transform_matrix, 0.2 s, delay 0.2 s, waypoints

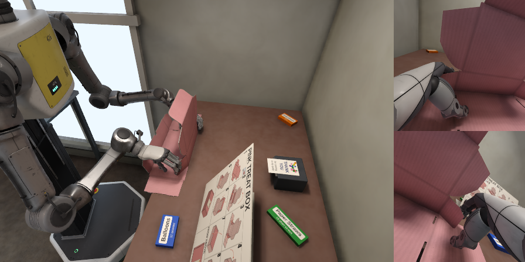R 488 -135 819, 44 -13 -89, 81 -37 45, 56, tips 13 15 134, 24 88 135, 7 86 135, -11 87 131. L 581 122 806, 7 -77 -63, -98 5 -18, 69, tips 13 -14 134, 25 -101 135, 7 -99 135, -12 -95 131. Base. Camera 553 -761 1551, 5 76 -65, 100 -8 -1
right matrix: 0.390 0.811 0.437 0.488 0.920 -0.369 -0.134 -0.135 0.052 0.454 -0.889 0.819; gripper: 0.056; thumb: 0.013 0.015 0.134; index: 0.024 0.088 0.135; middle: 0.007 0.086 0.135; ring: -0.011 0.087 0.131
left matrix: -0.173 -0.982 0.074 0.581 -0.630 0.052 -0.775 0.122 0.757 -0.181 -0.628 0.806; gripper: 0.069; thumb: 0.013 -0.014 0.134; index: 0.025 -0.101 0.135; middle: 0.007 -0.099 0.135; ring: -0.012 -0.095 0.131
base: 0.000 0.000 0.000

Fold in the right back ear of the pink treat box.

right matrix: 0.395 0.815 0.424 0.473 0.917 -0.374 -0.135 -0.115 0.049 0.442 -0.896 0.819; gripper: 0.054; thumb: 0.013 0.016 0.134; index: 0.025 0.086 0.135
left matrix: -0.191 -0.978 0.089 0.580 -0.634 0.053 -0.772 0.121 0.750 -0.203 -0.630 0.793; gripper: 0.080; thumb: 0.011 -0.004 0.134; index: 0.025 -0.100 0.135; middle: 0.007 -0.098 0.135
